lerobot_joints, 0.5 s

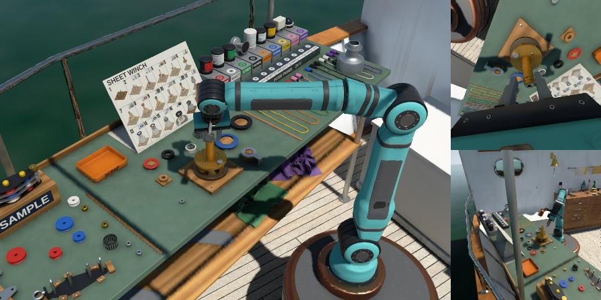R joints -55 -6 98 -21 86 82, 437 394 210, 32 -17 -93, 44 90 -1, 35. Base. Camera -597 1037 1168, 64 -43 -64, -56 -83 0
{"j1.pos": -54.6, "j2.pos": -6.5, "j3.pos": 97.6, "j4.pos": -20.8, "j5.pos": 86.2, "j6.pos": 81.6, "grip.pos": 32, "forward.pos": 0.0, "left.pos": 0.0, "turn_left.pos": 0.0}

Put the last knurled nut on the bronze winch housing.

{"j1.pos": -51.7, "j2.pos": -6.3, "j3.pos": 96.4, "j4.pos": -6.8, "j5.pos": 81.7, "j6.pos": 38.0, "grip.pos": 32, "forward.pos": -0.1, "left.pos": -0.1, "turn_left.pos": 0.0}
